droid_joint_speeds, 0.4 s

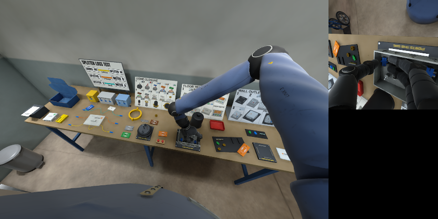R joints 95 0 -132 108 -77 -4 99, 581 -72 61, 6 -48 -88, -11 87 -48, 22, tips 0 -23 177, 15 22 179, -15 22 178. Torso joints 883. Base. Camera 133 23 847, 64 22 -74, 32 -95 0

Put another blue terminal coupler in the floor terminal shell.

[0.03, 0.50, 0.14, 0.24, 0.45, -0.21, -0.31, 0.85, 0.000, 0.000, 0.000, 0.000, 0.000, 0.000, 0.000, 0.000, 0.000, -0.001, 0.000, 0.000, -0.001]
